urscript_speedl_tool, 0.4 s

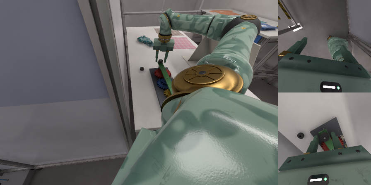R 138 342 585, 1 100 1, 99 -1 -16, 42. L -451 281 -280, 0 100 1, 47 0 88, 110. Base. Head -62 48. Camera 1280, 0 74 67, 100 0 0

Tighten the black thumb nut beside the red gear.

speedl(in_tool([0.001, -0.001, -0.001, 0.00, 0.00, 0.00]), a=5) # right
rq_move(220) # right
speedl(in_tool([0.000, 0.000, 0.000, 0.00, 0.00, 0.00]), a=5) # left
rq_move(0) # left
set_base([0.000, 0.000, 0.000])
set_head([0.00, 0.00])
